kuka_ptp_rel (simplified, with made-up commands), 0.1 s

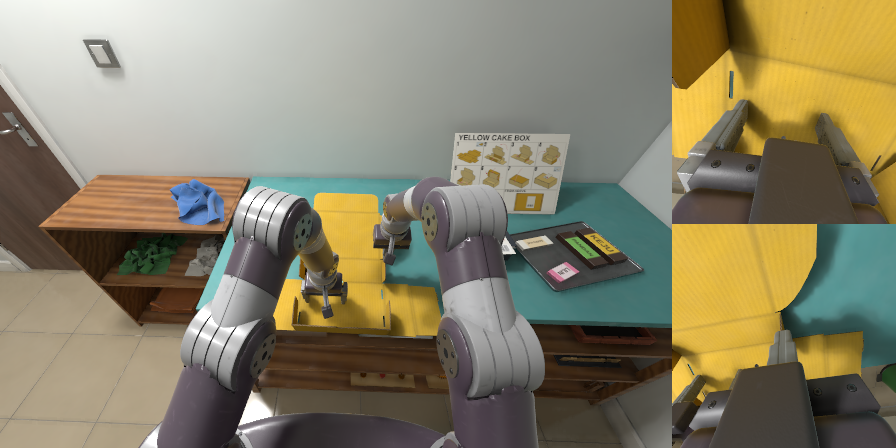R joints -7 45 -1 89 -3 35 11, 569 -129 902, 20 0 -98, -1 -100 0, 0. L joints -21 54 -12 116 -15 13 34, 471 48 817, 18 0 -98, -2 -100 0, 94. Torso joints 661. Base. Camera 23 3 1542, 72 2 -69, 3 -100 0

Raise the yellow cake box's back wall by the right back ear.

R: PTP_REL {A1 -0.34, A2 -1.94, A3 1.00, A4 2.91, A5 -0.28, A6 -1.95, A7 0.63}
L: GRIP(94.0)
